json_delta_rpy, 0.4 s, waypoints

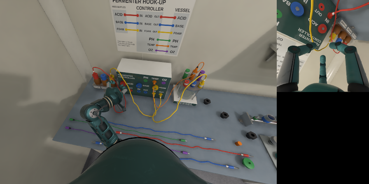R 518 126 216, 91 2 -41, -4 100 -5, 43, tips 0 -29 153, 26 15 153, -26 15 153. Base. Camera 105 -1 695, 61 -1 -79, -1 -100 0

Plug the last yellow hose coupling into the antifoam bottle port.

{"arm": {"position": {"x": -3.9, "y": -36.9, "z": -6.2}, "rotation": {"roll": -15.3, "pitch": 6.3, "yaw": 2.7}, "thumb": {"thumb_x": 0.0, "thumb_y": -0.3, "thumb_z": 0.1}, "index": {"index_x": 0.2, "index_y": 0.3, "index_z": 0.1}, "middle": {"middle_x": -0.2, "middle_y": 0.3, "middle_z": 0.1}}, "base": {"forward": 0.2, "left": 0.0, "turn_left": 0.0}}
